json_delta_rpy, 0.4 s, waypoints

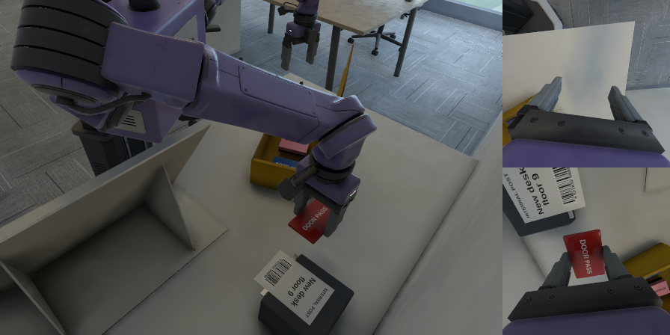R 495 -289 114, 1 0 -100, -86 50 -1, 59. L 380 301 123, 0 0 -100, 71 71 0, 88. Base. Camera 442 -681 596, -13 70 -70, 97 24 5

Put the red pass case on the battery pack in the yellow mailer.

{"right": {"position": {"x": -89.9, "y": 71.4, "z": 0.2}, "rotation": {"roll": 0.1, "pitch": 0.9, "yaw": 13.5}, "grip": 0.52}, "left": {"position": {"x": -0.3, "y": 0.5, "z": 0.1}, "rotation": {"roll": -0.1, "pitch": -0.1, "yaw": -0.5}}, "base": {"forward": 0.3, "left": 0.0, "turn_left": 0.1}}
